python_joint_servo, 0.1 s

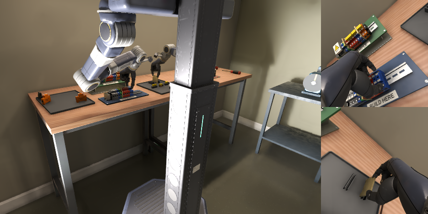R joints 68 50 -71 86 46 -63 3, 557 -354 885, 4 0 -100, 100 7 4, 22, tips 15 21 124, 15 71 125, 6 44 67, -10 41 60, -22 40 54. L joints 9 46 -82 104 8 -99 77, 417 -37 890, 4 1 -100, -100 0 -4, 22, tips 15 -21 124, 15 -73 126, 7 -43 74, -10 -40 66, -21 -39 59. Torso joints 591. Base. Camera -579 570 1235, 70 -60 -39, -65 -76 3
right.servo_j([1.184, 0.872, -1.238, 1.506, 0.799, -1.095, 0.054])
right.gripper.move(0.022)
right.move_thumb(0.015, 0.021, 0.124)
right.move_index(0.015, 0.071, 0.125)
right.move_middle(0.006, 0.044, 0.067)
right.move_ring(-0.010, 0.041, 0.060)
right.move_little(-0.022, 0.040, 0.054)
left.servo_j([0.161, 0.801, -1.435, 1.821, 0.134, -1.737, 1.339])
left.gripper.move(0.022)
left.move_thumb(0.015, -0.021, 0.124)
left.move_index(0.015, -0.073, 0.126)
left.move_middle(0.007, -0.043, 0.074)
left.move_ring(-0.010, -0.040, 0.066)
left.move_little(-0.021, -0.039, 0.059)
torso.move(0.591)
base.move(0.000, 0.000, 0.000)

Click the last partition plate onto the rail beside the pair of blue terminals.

right.servo_j([1.182, 0.877, -1.235, 1.510, 0.802, -1.101, 0.057])
right.gripper.move(0.007)
right.move_thumb(0.016, 0.032, 0.122)
right.move_index(0.016, 0.061, 0.123)
right.move_middle(0.006, 0.044, 0.065)
right.move_ring(-0.010, 0.042, 0.058)
right.move_little(-0.021, 0.041, 0.053)
left.servo_j([0.128, 0.709, -1.335, 1.824, 0.042, -1.751, 1.240])
left.move_thumb(0.016, -0.020, 0.124)
left.move_middle(0.007, -0.044, 0.074)
left.move_ring(-0.010, -0.041, 0.066)
